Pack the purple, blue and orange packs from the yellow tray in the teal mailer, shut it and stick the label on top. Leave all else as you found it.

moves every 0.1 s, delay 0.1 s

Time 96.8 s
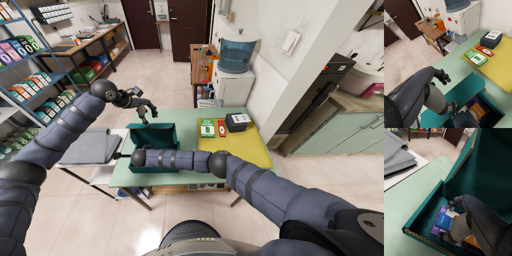C548 R438659336487599499496500600066t515506625i524587625m506587625r490541562l478539555e526603300 L452605356525596485477490403052t515486624i524420625m506419626r490460566l479461559e388583280 E492548

R522464487500501503500r500500502
R535474480499502504500r500500502l501500502
R545486477499503506500
R550496478499504508500r500500502l500500502e556513498
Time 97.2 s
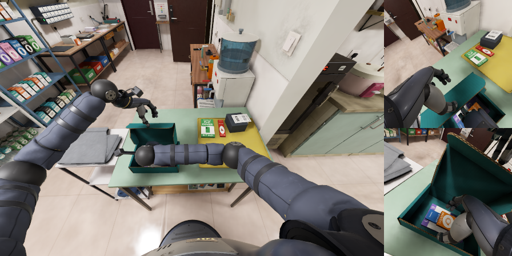C548 R449645330481598500499500600067t515505625i524588625m506588625r490541565l479539558e537600307 L452605356525595484477490403052t515486624i524420625m506419626r490460566l479461559e388583280 E492548

R554500484499505509500l500500501e561512494
R556501492499505509500e564513487
R555502500499504508500e564508484
R549502506499504507500e557499485
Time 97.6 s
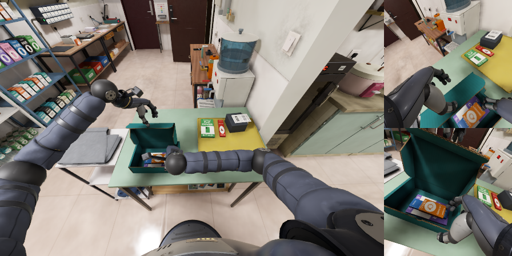C548 R472644325468595501505501600067t515505625i524588625m506588625r490541566l479539559e563606304 L452605356525596484477490403052t515486624i524420625m506419626r490460566l479461559e388583280 E492548

R532503518499502505500e537493493
R514503528e517492501
R504503527e504493504
R500502521500501500500e499495504
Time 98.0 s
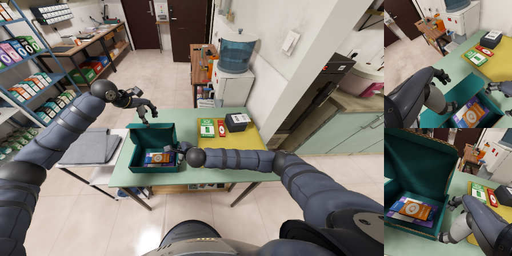C548 R483646333463593501508502600067t515505625i524588625m506588625r490541566l479539559e580604301 L451604356525596485477490403052t515486624i524420625m506419626r490460566l479461559e387583280 E492548

R500501511
R500500503500500500500
hold
hold
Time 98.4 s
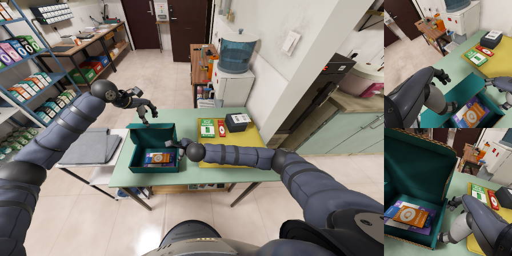C548 R483646338463593501508503600067t515505625i524588625m506588625r490541566l479539559e580603302 L452605356525596485477490403052t515486624i524420625m506419626r490460566l479461559e387583280 E492548

hold
hold
R500500499
hold
R499500499
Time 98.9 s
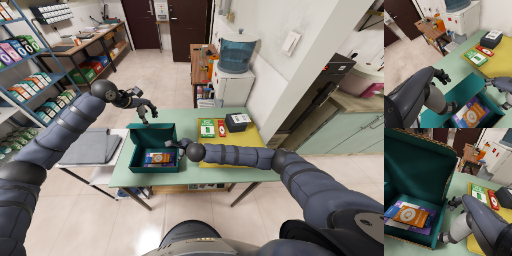C548 R483646337463593501508503600067t515505625i524588625m506588625r490541566l479539559e580603302 L452605356525596484477490403052t515486624i524420625m506419626r490460566l479461559e388583280 E492548

hold
hold
hold
R498504500 L499505500499501500500
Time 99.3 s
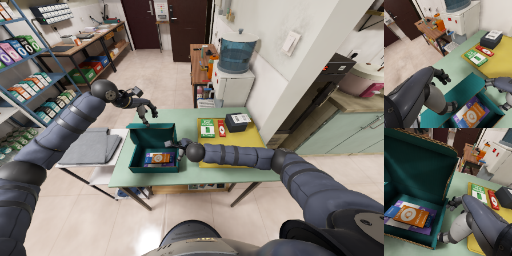C548 R483646337463593501508503600067t515505625i524588625m506588625r490541566l479539559e580603302 L452605356525596484477490403052t515486624i524420625m506419626r490460566l479461559e388583280 E492548

R496509501 L498511499498502499500
R496511501 L498516498498502499500
R497510501 L498518498498501500500
R498509500 L499518498
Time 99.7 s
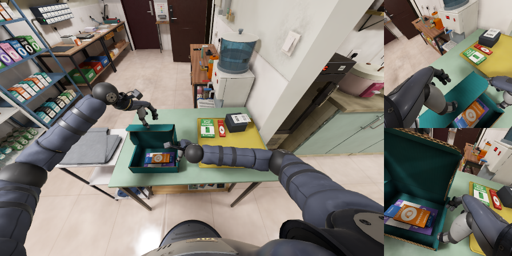C548 R482649338463593501508503600067t515505625i524588625m506588625r490541566l479539559e578604301 L451609356526595482475488404052t515487624i524420625m506419626r490460566l479461559e387585279 E492548

R499511499 L500517496501500500500
L499516490505500500500
Rt500502500 L498514484510500500500
R498511499 L498512479514500500500
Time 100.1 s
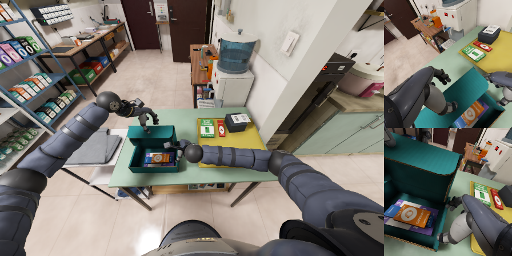C548 R481650338462592500508503600068t515504624i524588625m506588625r490541566l479539559e577605302 L450616353525596486475492404053t515488624i524420625m506419626r490460566l479461559e384589273 E492548

L499511477515500500500
L499512477515500500500
Rt500503501 L499514479515500499500t499499501
L499516480516500499500t498499501
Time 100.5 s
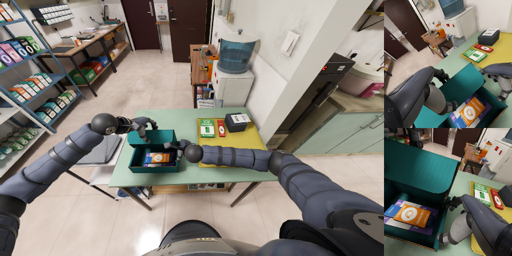C548 R481650339462592500508503600068t515504624i524588625m506588625r490541566l479539559e578605302 L450620345524597504475511404053t516487624i524419625m506419626r490460566l479461559e378592261 E492548

L499517480516500500500
L499518481516500500500e493508463
Rt500503500 L499519483516500500500
L499521484516500500500i500502501
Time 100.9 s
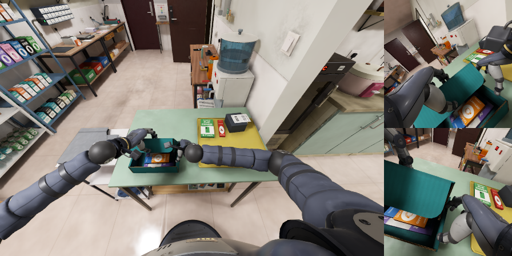C548 R481650339462592500508503600068t515505624i524588625m506588625r490541566l479539559e578605302 L451626336525593527475533409053t515486625i524419625m506419626r490460566l479461559e374596245 E492548

L499522485516500500500t499500499
Rt500504500 L499522488515500500500
L499522491514500500500i500503500
Rt500504501 L499521495511500500500
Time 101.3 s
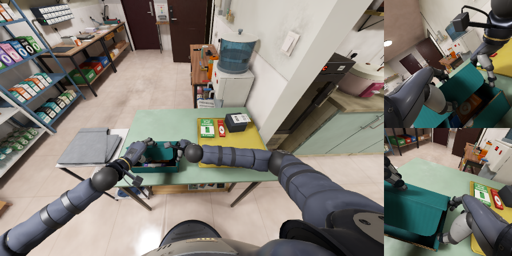C548 R481650339462592500508503600068t515505624i524588625m506588625r490541566l479539559e578605302 L451635330525583550475556421054t515488624i524419626m506419626r490460566l479461559e381607224 E492548

L498519498507500500500t499498500
L498517500502500500500
L498515502496500500500t499497500i500503499
L498511504492500500500t500496500r501500501
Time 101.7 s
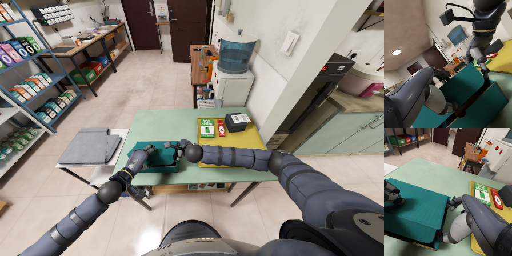C548 R481650339462592500508503600067t515506625i524589625m506588625r490541566l479539559e577605302 L451641328525578557475562426055t515489624i524419626m506419626r490460565l479461559e386612218 E492548

L498508505491500500500
L498506504493500500500t500495500
Ri500498500 Li500502500r500500503
hold
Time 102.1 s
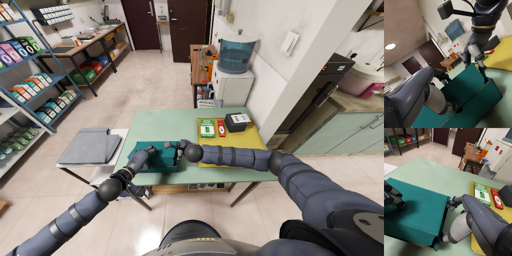C548 R481650339462592500508503600068t515506625i524589625m506588625r490541566l479539559e577605302 L451643327524583550475555420053t515487624i524420625m506419626r491460564l479461559e382609223 E492548

Lm500501499
L498506504499500500500r499500503
L497504503501500500500r499500504
L497500503502500500500
Rt501503500i500498501 L498496502504500500500
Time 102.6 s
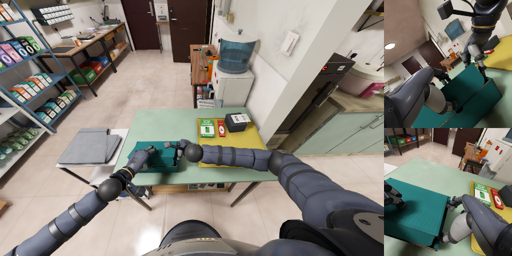C548 R481650339462592500508504600068t515505625i524589625m506588625r490541566l479539559e577605302 L451642327524583551475556421052t515486624i524419625m506420625r490460566l479461559e382609221 E492548

L498492502506500499500
Ri500498501 L498494504506500499500t499498499i499502500r500499500
L499499507504500500500r500500498
Ri500498500 L499505509502500500500
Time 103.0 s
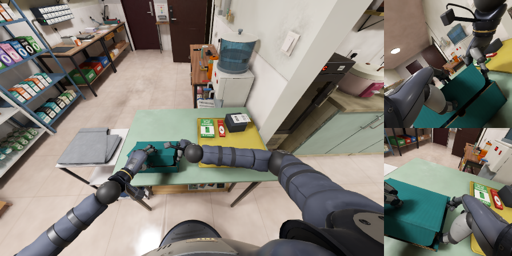C548 R481650339462592501508503600068t515505624i524588626m506588625r490541566l479539559e578605302 L451639327524579557475562426050t515486624i524421625m506420625r490460568l479461559e385611218 E492548

Rt500504500 L499509510i500500501
L498511507498500500500t499498500i500498500
L498512504495500500500
Ri500497500 L498511503492500500500
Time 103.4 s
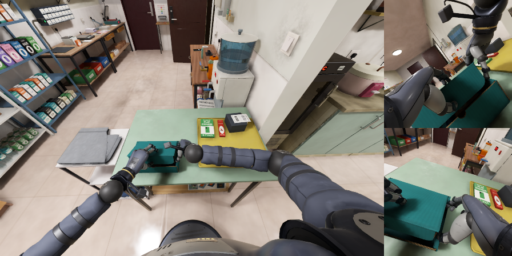C548 R481650339462592501508503600068t515506624i524589626m506588625r490541566l479539559e577605302 L451641329524578557475562426052t515487624i523421626m506420625r490460564l479461559e386612219 E492548

L498508503491500499500t499497501r500499503
Rt500504501 L497505503494500499500
Ri500497500 Lr500499504
hold
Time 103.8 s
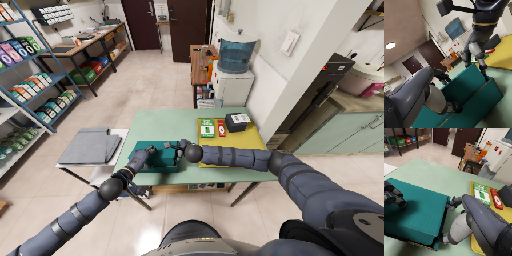C548 R481650339462592501508503600068t515505624i524588626m506588625r490541566l479539559e577605302 L451644328524583550475555420053t515488625i523420625m506420625r490460564l479461559e383609223 E492548

L498503504t499496500
L499503504498501499500i501501500r500499504
L499503503492501498500t499495499
L498504501486501498500
